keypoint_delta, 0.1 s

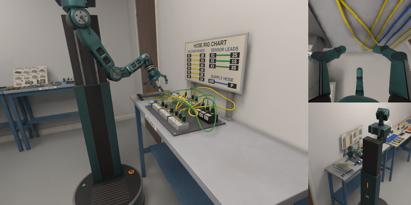R 43 247 1188, 45 82 34, -5 -36 93, 79, tips 0 -48 153, 41 24 152, -41 24 152. Base. Camera 1230, -2 30 95, 100 6 0

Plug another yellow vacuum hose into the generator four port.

R500498493501491520487514482t500512500i490494500m510494500 B500500500
